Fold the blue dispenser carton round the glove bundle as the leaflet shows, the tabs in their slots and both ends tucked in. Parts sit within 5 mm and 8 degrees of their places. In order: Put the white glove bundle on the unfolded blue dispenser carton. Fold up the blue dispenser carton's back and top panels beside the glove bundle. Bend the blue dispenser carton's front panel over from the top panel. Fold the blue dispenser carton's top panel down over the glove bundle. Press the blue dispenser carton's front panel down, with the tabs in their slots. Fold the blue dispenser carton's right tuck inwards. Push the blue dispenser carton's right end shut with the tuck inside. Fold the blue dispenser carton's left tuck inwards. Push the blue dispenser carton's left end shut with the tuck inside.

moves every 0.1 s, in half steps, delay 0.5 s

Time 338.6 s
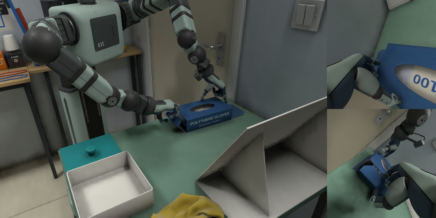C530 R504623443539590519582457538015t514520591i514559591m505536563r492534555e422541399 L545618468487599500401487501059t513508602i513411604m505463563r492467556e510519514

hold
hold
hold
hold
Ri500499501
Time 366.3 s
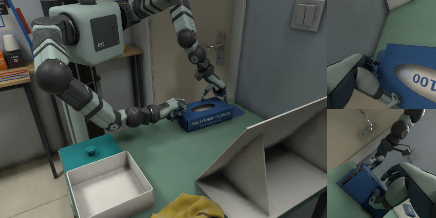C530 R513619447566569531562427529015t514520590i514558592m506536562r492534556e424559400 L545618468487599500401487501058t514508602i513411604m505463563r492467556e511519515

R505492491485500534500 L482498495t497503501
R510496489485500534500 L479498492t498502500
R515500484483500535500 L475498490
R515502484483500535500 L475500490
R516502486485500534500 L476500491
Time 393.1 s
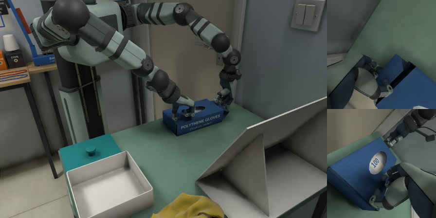C530 R514619438501600501590498543014t514521590i514558592m506536562r492534556e440524411 L549624465436569467438428469009t515476591i514445592m505464562r492466555e519541518

L493492499t500499501i499501501m500500498r500500498
L493494499t500502502i499499502r500499498
Lt500501502i500501501
Lt500499501i500503500m500500499
Lt499502501i499496501m500500504r500501505
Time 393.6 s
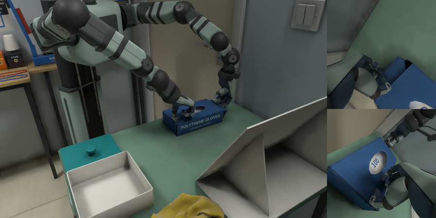C530 R514619438501600501590498543014t514521590i514558592m506536562r492534556e440524411 L548623465436569467438428469000t515470588i516453589m505464560r492466553e519539519

Lt500504501i499494501r500501505
Li499493501m500500504
hold
Lt500501500m500500501
hold
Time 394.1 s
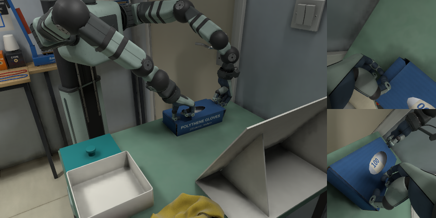C530 R514619438501600501590498543014t514521590i514558592m506536562r492534556e440524411 L547622464436569467438428469000t515470589i516452591m505464557r492465551e519538519

Ri499505502
Lt500503500i500497500
L498498501499500503500t499505501i499495500
Ri499505503 L498498501496500506500t499504500i499495499
L496498500
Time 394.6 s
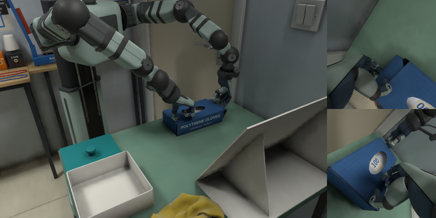C530 R514619438501600501590498543014t514521590i514558592m506536562r492534556e440524411 L547622464436569467438428469007t515474590i514445592m505464562r492466555e519538519

L494496501499500503500t500501500
Rt500501500 L493494499
L490494498i500501500
L488496497i500502501
Ri499504503 L488496497i500503501
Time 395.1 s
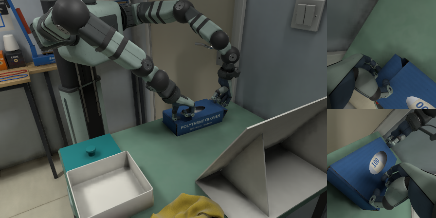C530 R514619438501600501590499543014t514521590i514558591m506536562r492534556e440525411 L547621464435568466440426469013t514478591i514441592m505464562r492466556e519539519

L489498496
L488498497i500503500
L488500497i500503500
L488500497
Rt500499500 L487500495i501504499
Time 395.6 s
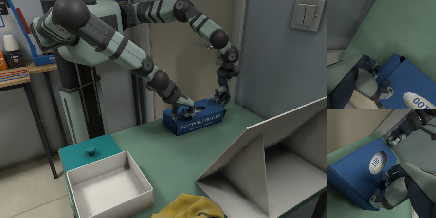C530 R514619438501600501590499543013t514521590i514558591m506536562r492534556e440524411 L545620463434567466441426470015t514479591i514439591m505464562r492466556e519538519

Ri499505504 L489500496
L492500497
Li500504499
hold
hold
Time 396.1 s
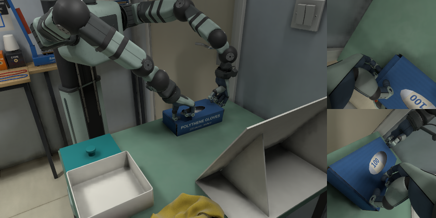C530 R514619438501600501590499543013t514521590i514558591m506536562r492534556e440524411 L543620462434567466440426470014t514479591i514441592m505464562r492466556e519537520

Ri499506503 L493500499
L490500498i501504499
L490500498
L492500497
Ri499506503 Li500504499
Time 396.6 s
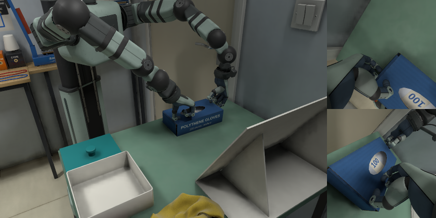C530 R514619438501600501590499543013t514521590i514557592m506536562r492534556e440524411 L542620462434567466440426469014t514479591i514441592m505464562r492466556e519537519

hold
hold
R496502500t499497500i498511502 L498494501t500504500i500500499
R494492501t499493501i498515502 L502490504t499508501i499495500
R486474498t498490501i497519501 L506480504502502495500t499510501i499490500
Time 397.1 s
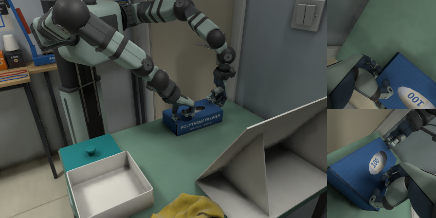C530 R514619438501600501590499543013t514521590i514557592m506536562r492534556e440524411 L541620462434567466440426469014t514479591i514442591m505464562r492466556e519537520

R474458497t499489502i498517500 L508472507504504489500t499511502i499486503
R456442492t499489506i500507504 L503458507507506481500t499511506i499488506
R439432489t500489510i501503509 L501450506510508475500t499511509i499488510
R431426486t500489511i501500511 L496442502512510470500t500511511i500490511
R429428485t501489507i501505507 L496440500514512469500t500511507i500490507
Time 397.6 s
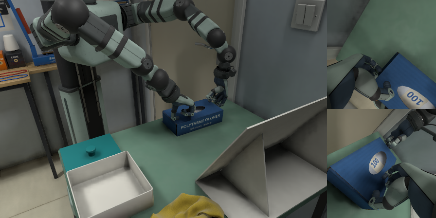C530 R513618438500600501590499543023t513516591i513568593m506536562r492534556e439524411 L542619461434567466440426470020t514484591i514440591m505464562r492466556e519536520

R439438487t501491503i501507502e424470489 L498440501512512470500t502509503i501493503
R451452490t500494500i500506499 L498444501512512470500t500506500i500494500
R474472497501498502500t499496499 L499454503510510473500t500504499
Ri500502500 L499464503508506480500
L501478502506504488500
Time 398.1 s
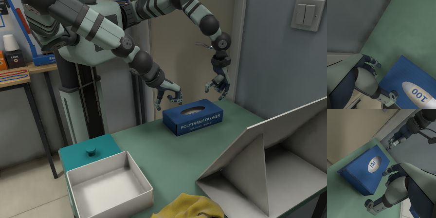C530 R499602434501600500590499543048t513499603i512582603m506536562r492534556e425511409 L543607462448582477424443469048t513502603i512419604m505464562r492466556e516525519

R501500502t500499500
Li500498499
hold
hold
hold
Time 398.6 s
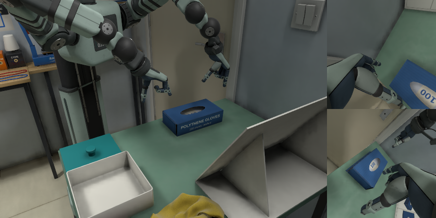C530 R491593432500600501590500544060t512490603i512589603m506536562r492534556e411506407 L544595463467594489411465472059t513510603i513413605m505464562r492466556e508513515

hold
R499496503 L500498504
hold
hold
hold
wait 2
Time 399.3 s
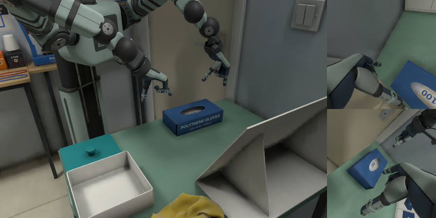C530 R491593432500600501590500544061t512489603i513589604m506536562r492534556e411506407 L544595462467594490410466472059t513510603i513415605m505464562r492466556e507513515

hold
hold
hold
hold
hold
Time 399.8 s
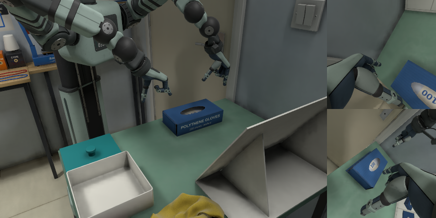C530 R491593432500600501590500544061t512489603i513589604m506536562r492534556e411506407 L544595463467594490410466472059t513510603i513415605m505464562r492466556e507513515

hold
hold
hold
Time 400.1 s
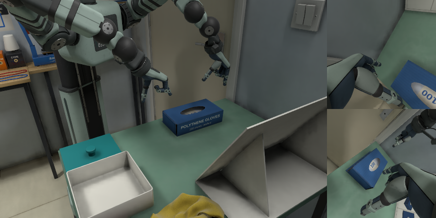C530 R491593432500600501590500544061t512489603i513589604m506536562r492534556e411506407 L544595463467594490410466472059t513510603i513415605m505464562r492466556e507513515

hold
hold
hold
hold
hold
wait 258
done
